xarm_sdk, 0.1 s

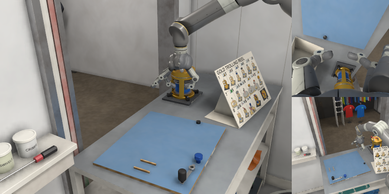R 677 201 994, 0 0 -100, 96 29 0, 40, tips 0 -33 158, 30 124 157, 0 30 160, -30 124 157. Base. Camera 98 1320 1522, 52 -75 -41, -83 -56 -4
arm.set_servo_cartesian([676.9, 200.5, 994.0, 179.7, 0.0, 106.8])
arm.set_gripper_position(224)
arm.move_thumb(0.0, -33.0, 158.2)
arm.move_index(30.3, 124.5, 157.0)
arm.move_middle(0.0, 30.4, 160.2)
arm.move_ring(-30.3, 124.0, 157.4)
base.move(0.0, 0.0, 0.0)

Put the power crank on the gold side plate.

arm.set_servo_cartesian([649.1, 252.8, 980.8, 180.2, -0.1, 116.3])
arm.move_thumb(0.0, -33.1, 159.0)
arm.move_index(30.3, 124.3, 157.0)
arm.move_middle(0.0, 30.5, 160.1)
arm.move_ring(-30.3, 124.5, 156.8)
